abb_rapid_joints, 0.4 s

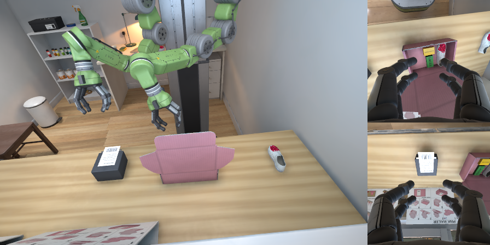R joints 41 -22 60 94 78 -150 -60, 418 -410 305, 38 0 -93, 0 100 0, 58, tips 19 -37 147, 18 37 147, -18 36 147, -18 -37 147. L joints -48 10 61 27 31 -132 -6, 456 -114 216, 14 27 -95, 14 95 29, 48, tips 18 32 147, 18 -32 147, -18 -32 147, -18 32 146. Torso joints 782. Base. Camera 1017 -50 683, -77 -1 -64, 6 99 -9
T_ROB_R: MoveAbsJ [40.8,-22.4,60.4,93.8,77.5,-150.3,-60.4], vmax, fine, tool0;
T_ROB_R: g_MoveTo 57.5;
T_ROB_R: Set_thumb [18.5,-36.8,146.9];
T_ROB_R: Set_index [18.4,36.7,146.5];
T_ROB_R: Set_middle [-18.4,36.4,146.5];
T_ROB_R: Set_ring [-18.4,-36.9,146.7];
T_ROB_L: MoveAbsJ [-48.1,10.2,61.3,27.4,31.1,-132.1,-6.2], vmax, fine, tool0;
T_ROB_L: g_MoveTo 47.6;
T_ROB_L: Set_thumb [18.2,31.7,146.7];
T_ROB_L: Set_index [18.4,-31.9,146.7];
T_ROB_L: Set_middle [-18.4,-32.2,147.0];
T_ROB_L: Set_ring [-18.4,32.2,146.2];
Set_torso [781.9];
Set_base [0.0,0.0,0.0];

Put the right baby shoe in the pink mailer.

T_ROB_R: MoveAbsJ [40.9,-22.6,60.5,93.9,77.6,-150.3,-60.4], vmax, fine, tool0;
T_ROB_R: g_MoveTo 57.8;
T_ROB_R: Set_thumb [18.5,-37.5,146.1];
T_ROB_R: Set_index [18.4,36.6,146.6];
T_ROB_R: Set_middle [-18.4,36.8,146.5];
T_ROB_R: Set_ring [-18.4,-37.2,146.7];
T_ROB_L: MoveAbsJ [-41.9,-1.4,66.5,35.5,31.0,-129.8,-13.6], vmax, fine, tool0;
T_ROB_L: g_MoveTo 57.5;
T_ROB_L: Set_thumb [18.2,36.7,146.7];
T_ROB_L: Set_index [18.4,-36.9,146.7];
T_ROB_L: Set_middle [-18.4,-37.2,147.0];
T_ROB_L: Set_ring [-18.4,37.2,147.2];
Set_base [0.3,0.3,0.0];
